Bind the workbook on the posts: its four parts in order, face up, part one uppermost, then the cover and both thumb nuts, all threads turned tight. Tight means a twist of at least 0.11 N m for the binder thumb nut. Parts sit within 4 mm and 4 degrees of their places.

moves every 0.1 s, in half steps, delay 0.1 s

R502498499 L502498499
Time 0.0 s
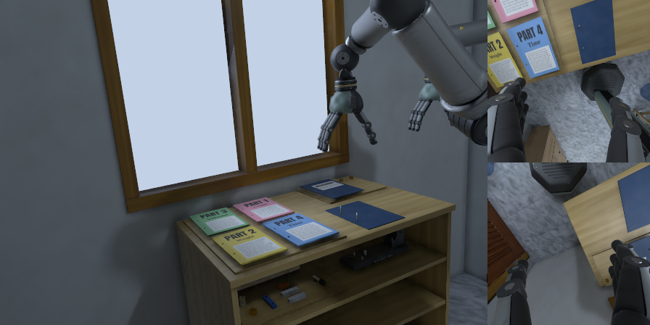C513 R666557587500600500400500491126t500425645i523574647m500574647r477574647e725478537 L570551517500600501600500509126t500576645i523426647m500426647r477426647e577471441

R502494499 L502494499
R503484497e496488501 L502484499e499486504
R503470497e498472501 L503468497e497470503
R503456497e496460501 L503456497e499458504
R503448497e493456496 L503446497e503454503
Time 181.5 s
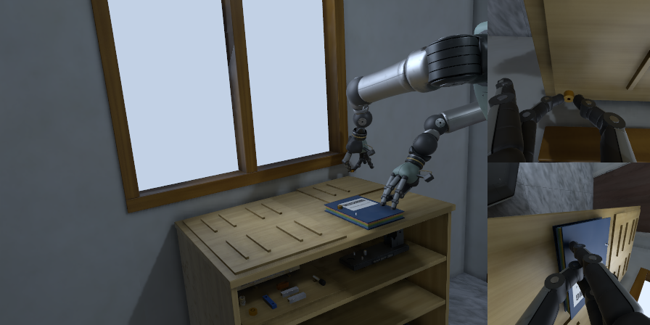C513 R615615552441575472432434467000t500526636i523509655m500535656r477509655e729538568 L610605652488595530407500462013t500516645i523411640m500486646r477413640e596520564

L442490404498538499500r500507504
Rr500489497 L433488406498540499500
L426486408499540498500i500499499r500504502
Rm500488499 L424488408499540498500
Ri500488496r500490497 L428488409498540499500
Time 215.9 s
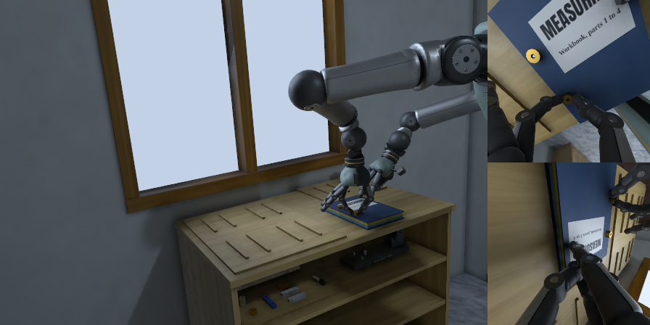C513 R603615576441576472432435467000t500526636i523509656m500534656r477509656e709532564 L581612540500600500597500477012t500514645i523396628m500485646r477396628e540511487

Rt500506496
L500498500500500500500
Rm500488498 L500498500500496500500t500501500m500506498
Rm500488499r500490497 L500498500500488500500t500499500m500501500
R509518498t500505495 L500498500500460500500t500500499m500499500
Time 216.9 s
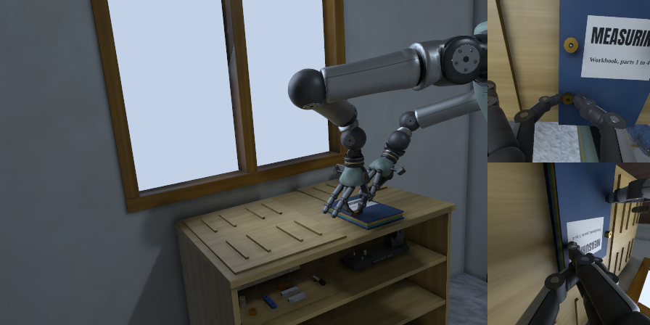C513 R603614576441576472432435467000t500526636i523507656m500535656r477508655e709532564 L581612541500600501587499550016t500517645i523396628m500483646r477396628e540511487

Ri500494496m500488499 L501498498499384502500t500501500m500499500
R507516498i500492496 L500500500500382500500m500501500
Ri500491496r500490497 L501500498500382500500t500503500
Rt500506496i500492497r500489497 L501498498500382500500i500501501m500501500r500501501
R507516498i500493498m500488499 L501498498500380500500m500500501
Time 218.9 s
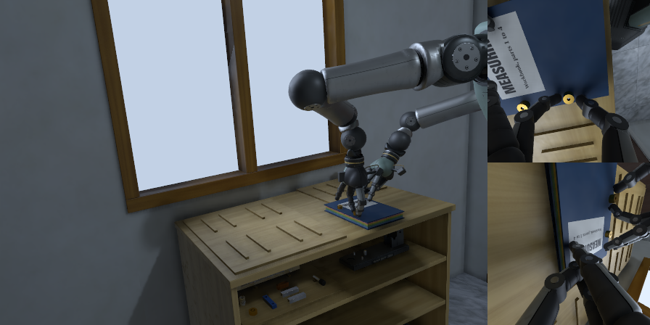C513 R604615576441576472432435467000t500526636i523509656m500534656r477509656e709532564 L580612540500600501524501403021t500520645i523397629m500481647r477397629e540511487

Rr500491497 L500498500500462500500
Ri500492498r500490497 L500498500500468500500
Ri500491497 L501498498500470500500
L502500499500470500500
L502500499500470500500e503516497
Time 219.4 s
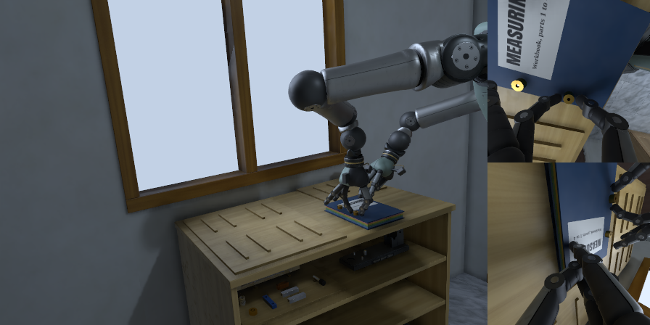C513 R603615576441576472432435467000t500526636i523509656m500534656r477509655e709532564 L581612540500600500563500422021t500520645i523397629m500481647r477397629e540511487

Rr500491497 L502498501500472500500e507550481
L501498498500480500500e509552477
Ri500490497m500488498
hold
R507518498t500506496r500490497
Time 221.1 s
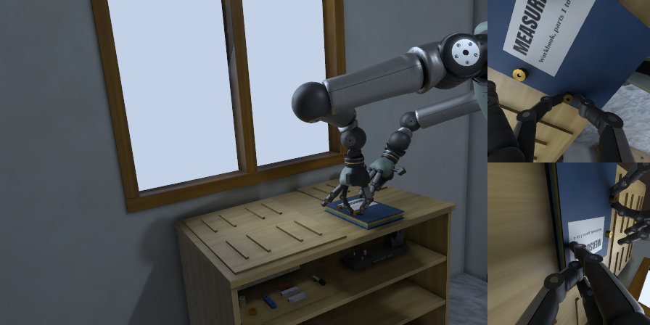C513 R604615576441576472432434467000t500526635i523510655m500534656r477509656e709532564 L581612540500600500577500436012t500515646i523396628m500484647r477396628e541519484

Rr500488496
Rr500487496
Rt500505496i500489497r500488496 L500500500500506500500
Rt500505495r500491497 L500500500500546500500e495466517
L498500499502590501500
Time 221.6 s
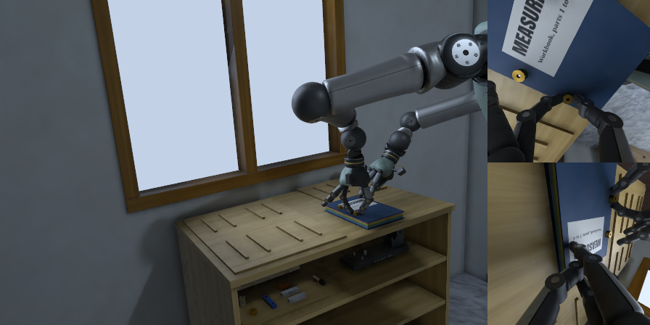C513 R603615576441575472432434467000t500527636i523509655m500534656r477509655e709532564 L581612540501600500573500432012t500514645i523396628m500484647r477396628e541519484

Rt500505494m500488500 L498498499502612501500
L498498499500620500500
Rt500505495 L498500499500620500500
Rm500488499 L500500500500620500500
Rt500506495 L500498500500618500500
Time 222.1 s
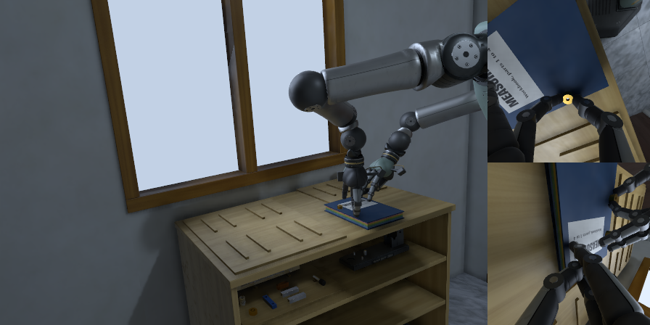C513 R603615576441576472432434467000t500526636i523509655m500534656r477509655e709532564 L580612540500600501476501403012t500514645i523396628m500484647r477396628e540512486

Ri500488497 L500498500500618500500
Rt500507495 L500498500500620500500
Rt500505496 L500500500501622498500
Ri500489497m500488499 L500500500501622498500
Ri500490498 L502498501500620500500
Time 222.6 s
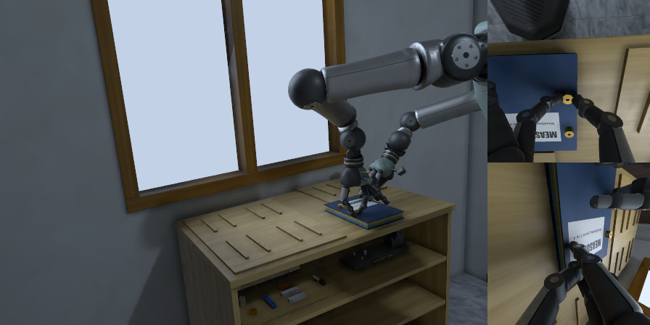C513 R603615576441576472432434467000t500526636i523509656m500534656r477509655e709532564 L580612540500600501402500479012t500514645i523396628m500484647r477396628e540510487

Ri500489497 L502498501500618500500
Rt500505497i500488497 L502498501500620500500
Ri500486496m500488498 L502498499500620500500
R505516497t500505496m500488499 L502500499500622500500
Rt500504496i500485495 L502498499500620500500
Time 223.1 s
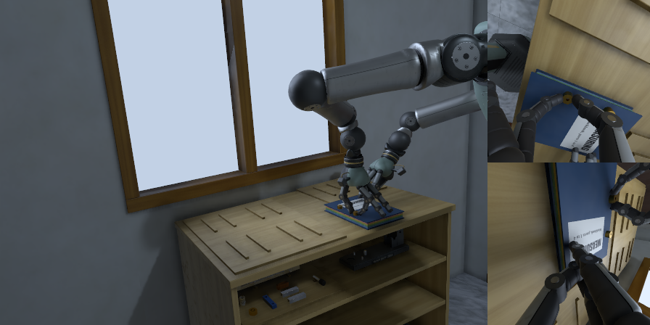C513 R604615576441576472432434467000t500526636i523509656m500534655r477509655e709532564 L580612541500600501439500579012t500514645i523396628m500484647r477396628e540511487

Rt500504496i500486495 L502498499500620500500
Rt500504496i500487496 L501498498500620500500
Rt500504495i500491497m500488500 L501498498500618500500
Ri500490497 L501498498500618500500
L501498498500620500500
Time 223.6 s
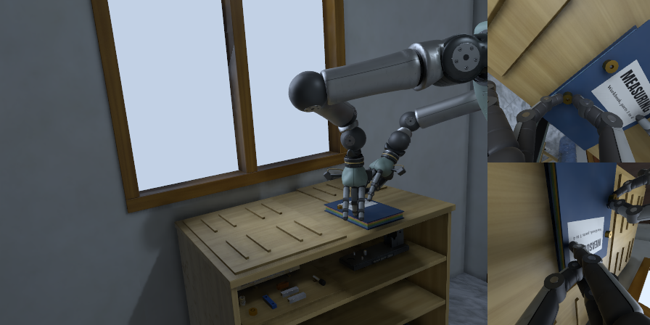C513 R603615576441576472432434467000t500526636i523509656m500534656r477509655e709532564 L581612541500600500544500590012t500514645i523396628m500484647r477396628e540512487

Rr500490498 L501498498500622500500
Rm500489499 L501498498500618500500
L501498498500618500500
Rt500506496r500489497 L499498498501616498500
Rt500507494r500488496 L499498498501576498500
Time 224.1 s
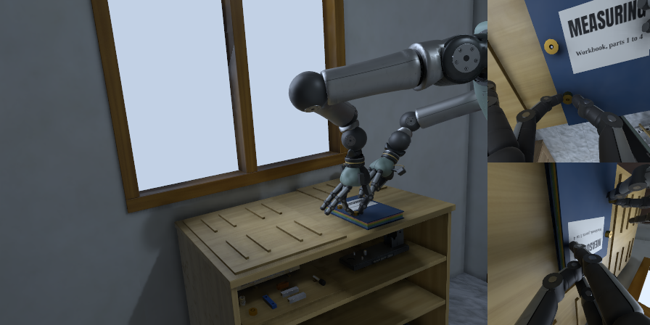C513 R603615576441576472432435467000t500525636i523509656m500533656r477509656e709532564 L581612540500600500600500500012t500514645i523396628m500484647r477396628e540512487

Rm500489499 L501498498500530500500
Rt500505496r500489497
Rt500506496r500492498
L500498500500498500500t500501500m500509497
Rr500493498 L500498500500492500500t500501500m500504499
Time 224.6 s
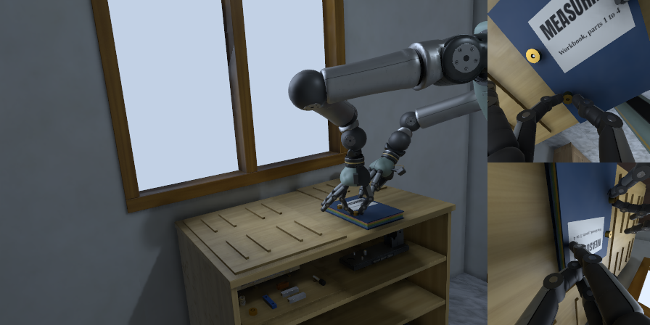C513 R603615576441576472432434467000t500526636i523509655m500533656r477509656e709532564 L581612540500600500597500476012t500514645i523396628m500484647r477396628e540511487

Rt500509493 L500498500500480500500m500499500
Rt500506495 L502500499500444500500
L502500499500406500500t500499500m500498500
L500500500500386500500t500500499
Rm500488499r500492497 L500498500499384502500t500502500m500498500
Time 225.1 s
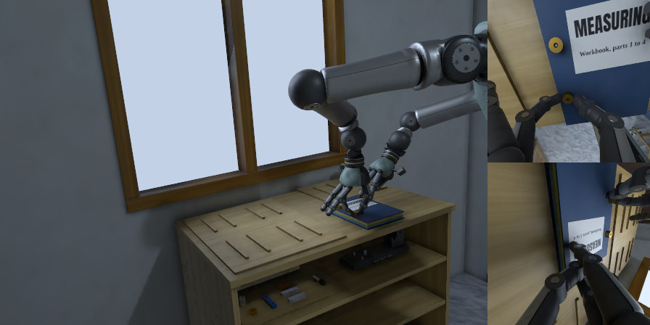C513 R603615576441576472432435467000t500527636i523509656m500534656r477509656e709532564 L581612540500600500596500527016t500516646i523396628m500482647r477396628e540511487

Rt500505496m500488498 L500498500499380502500t500504500m500497500
Ri500489496 L500500500500380500500t500504500m500498500
Rm500488499 L500500500500380500500
Rt500505495m500488499r500490497 L501498498499382502500t500502499i500501501m500501499e501510498
Ri500487496 L500498500499380502500m500501500
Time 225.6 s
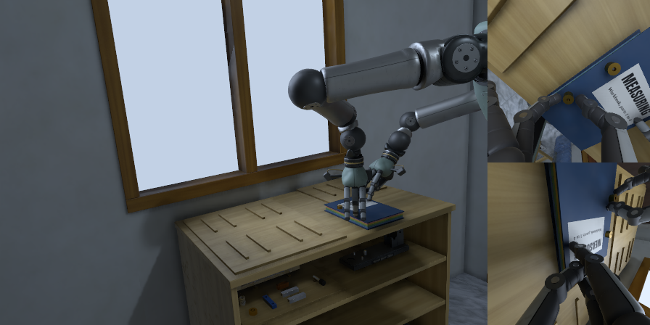C513 R603615576441576472432435467000t500527635i523510655m500534655r477510655e709532564 L580612540500600500519499598022t500520646i523396628m500480647r477396628e540511487

Rm500487500 L501500498500382500500r500501501
Rr500489497 L500500500500382500500
Ri500487496 L501498498499382502500
Rm500488499 L501498498499380502500
Ri500487496 L501498498500382500500
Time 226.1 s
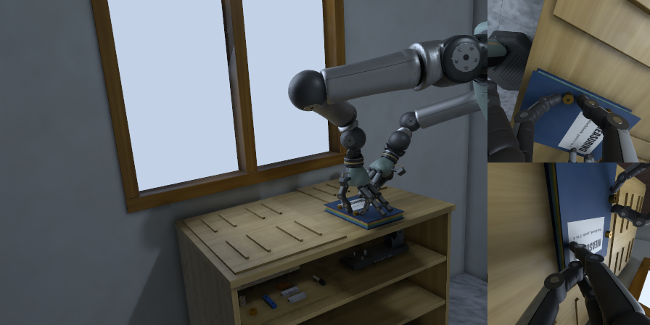C513 R603615576441576472432435467000t500526636i523509655m500534656r477509655e709532564 L580612540500600500421500561022t500521645i523397629m500481647r477397629e540511487

Ri500486496m500488499 L500500500500380500500t500499500
L502500499500380500500e501508496
Rm500488499 L502498499500380500500
Rt500505496i500487497r500490498 L501498498499382502500
Ri500488497 L501498498499382502500
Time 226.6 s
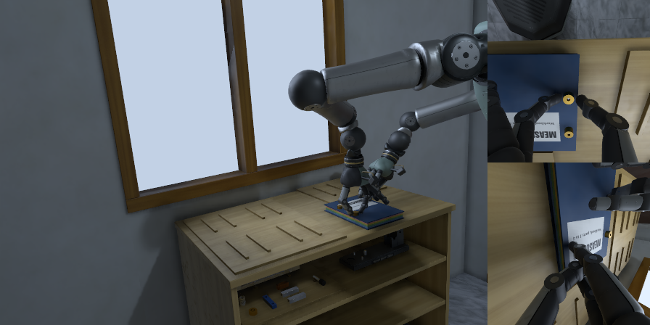C513 R603615576441576472432434467000t500526635i523509655m500534655r477509655e709532564 L580612540500600500416500446021t500520645i523397629m500481647r477397629e540512487

Rr500491498 L502500499500382500500
Ri500489497r500492498 L500500500500384500500
Ri500490497 L500500500500382500500
Rt500505495 L502498499500382500500
Rm500488500 L502498499499384502500
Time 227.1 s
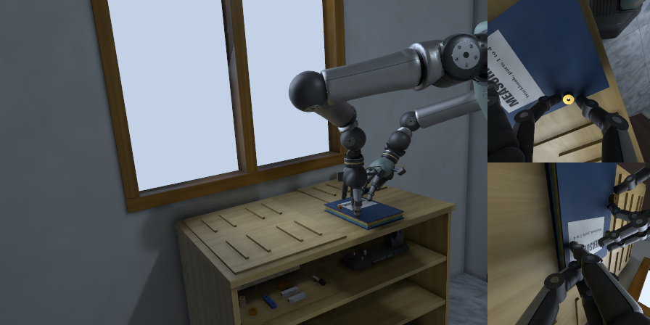C513 R603615576441576472432435467000t500526636i523509656m500534655r477509656e709532564 L580612540500600500500500400021t500520645i523397629m500481647r477397629e540512487

Ri500489497r500493498 L502498501499408502500
L500500500500436500500
Rm500488499 L501500498500452500500
Rt500506495 L501500498500456500500
Rr500492497 L504498501500458500500e504536487
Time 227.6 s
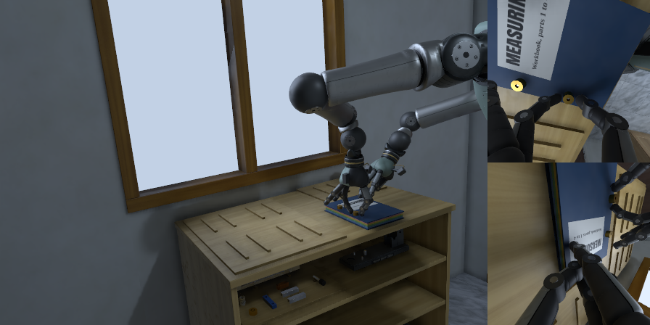C513 R604615576441576472432435467000t500526636i523510656m500534656r477510656e709532564 L581612540500600500564500423021t500520645i523397629m500481647r477397629e540513486

L502498501500468500500e508552479
Rr500491497
hold
Rr500490497
Ri500489497r500489497 Lt500498500i500499499m500503500r500499499
